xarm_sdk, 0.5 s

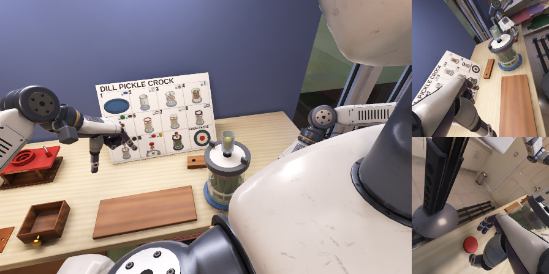R 325 -216 52, 0 0 -100, -31 95 0, 55, tips 15 12 124, 24 82 126, 6 82 125, -10 40 66, -21 39 59. L 486 265 217, 0 0 -100, -39 92 0, 69, tips 15 12 123, 15 -101 125, 7 -43 74, -10 -40 66, -22 -39 59. Base. Camera 2 203 621, 72 -29 -63, -39 -92 -2
right.set_servo_cartesian([324.9, -215.6, 52.2, -179.9, -0.3, -161.7])
right.set_gripper_position(491)
right.move_thumb(15.1, 11.6, 124.4)
right.move_index(24.0, 82.0, 125.6)
right.move_middle(6.3, 82.1, 125.2)
right.move_ring(-9.7, 39.9, 65.7)
right.move_little(-21.5, 39.2, 59.3)
left.set_servo_cartesian([486.5, 265.2, 216.8, -179.9, 0.0, -157.1])
left.set_gripper_position(614)
left.move_thumb(15.0, 12.0, 123.1)
left.move_index(15.3, -101.3, 125.1)
left.move_middle(6.6, -43.4, 73.8)
left.move_ring(-9.9, -40.1, 66.1)
left.move_little(-21.6, -39.4, 59.2)
base.move(0.0, 0.0, 0.0)

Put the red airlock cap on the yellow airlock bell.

right.set_servo_cartesian([324.7, -215.7, 25.5, -179.8, -0.2, -161.8])
right.move_thumb(15.5, 11.6, 124.2)
right.move_index(24.0, 82.2, 125.7)
right.move_middle(6.3, 82.2, 125.1)
right.move_ring(-9.8, 40.3, 65.1)
right.move_little(-21.3, 39.0, 58.9)
left.set_servo_cartesian([486.3, 265.0, 216.8, -179.9, 0.0, -157.1])
left.set_gripper_position(616)
left.move_thumb(15.0, 11.2, 123.0)
left.move_index(15.7, -104.8, 124.1)
left.move_middle(6.6, -44.1, 73.0)
left.move_ring(-9.9, -40.1, 66.2)
left.move_little(-21.4, -39.5, 59.2)
base.move(0.0, -0.2, 0.0)
